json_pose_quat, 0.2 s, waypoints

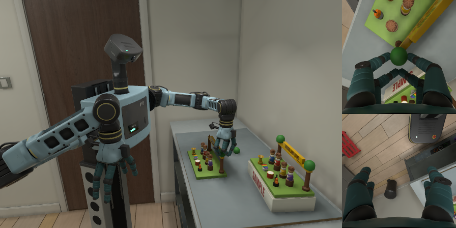R 280 -370 270, 0 0 -100, 0 100 0, 112, tips 19 -66 131, 19 66 131, -19 66 131, -19 -66 131. L 477 163 138, 0 0 -100, 39 92 0, 29, tips 18 22 130, 19 -23 131, -19 -6 126, -19 6 126. Base. Camera 675 -825 652, -41 86 -30, 91 41 -5
{"right": {"position": [0.280, -0.370, 0.270], "rotation": [0.001, 0.000, -1.000, 0.000], "gripper": 0.112, "thumb": [0.019, -0.066, 0.131], "index": [0.019, 0.066, 0.131], "middle": [-0.019, 0.066, 0.131], "ring": [-0.019, -0.066, 0.131]}, "left": {"position": [0.477, 0.163, 0.138], "rotation": [0.000, 0.200, 0.980, 0.000], "gripper": 0.029, "thumb": [0.018, 0.022, 0.130], "index": [0.019, -0.023, 0.131], "middle": [-0.019, -0.006, 0.126], "ring": [-0.019, 0.006, 0.126]}, "base": [0.000, 0.000, 0.000]}

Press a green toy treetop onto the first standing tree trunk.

{"left": {"position": [0.477, 0.163, 0.133], "gripper": 0.014, "thumb": [0.018, 0.007, 0.125], "index": [0.019, 0.001, 0.122], "middle": [-0.019, 0.000, 0.122], "ring": [-0.019, 0.000, 0.123]}}
